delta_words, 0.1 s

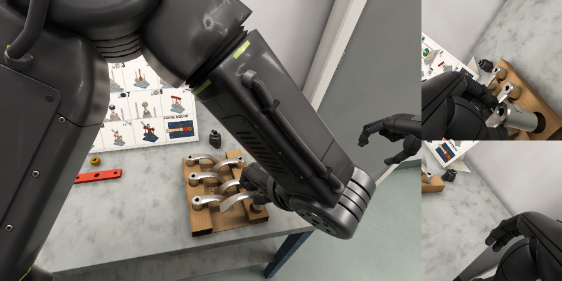R 359 305 289, -7 99 12, -48 -14 87, 44, tips 13 11 104, 20 67 105, 5 67 106, -8 33 55, -18 32 50. L 93 367 221, -22 98 3, 18 8 -98, 15, tips 13 -24 104, 21 -52 106, 5 -52 105, -9 -35 48, -18 -34 44. Base. Camera 1348, 0 69 73, 100 0 0

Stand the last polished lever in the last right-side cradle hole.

R away 1t500500500i500500500r500500500l500500499 L down 8 near 1 tipaway 0 close 15t501491498i499505498m500503498r500500500l500500500 B500500500
